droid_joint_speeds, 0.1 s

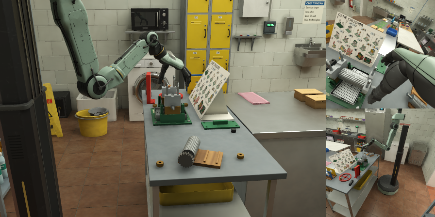R joints -37 6 119 -12 -86 40, 509 306 1096, 1 26 -97, 100 -3 0, 115, tips 19 -13 147, 27 125 149, 5 125 150, -16 123 146. Torso joints 838. Base. Camera 298 -1122 1460, 10 94 -33, 99 -11 0

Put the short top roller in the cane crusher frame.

[0.00, 0.00, 0.00, 0.00, 0.00, 0.00, 0.00, 0.000, 0.000, 0.000, 0.000, 0.000, 0.000, 0.000, 0.000, 0.000, 0.000, 0.000, 0.000, 0.000, 0.000, 0.000, 0.00]
